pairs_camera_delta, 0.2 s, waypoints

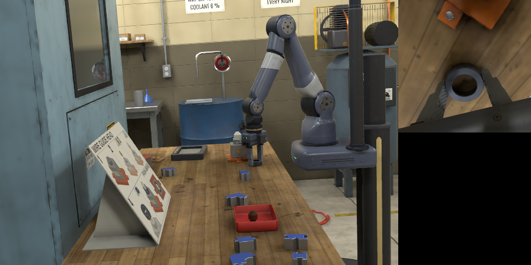R 228 117 2039, 6 98 16, 68 -16 71, 53. Base. Camera 476, -7 -98 -16

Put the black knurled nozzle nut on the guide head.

position x=-4 y=-35 z=-4 rotation rx=-0.2 ry=+0.0 rz=+0.1 grip=-10 | base forward=+0 left=+0 turn_left=+0.0
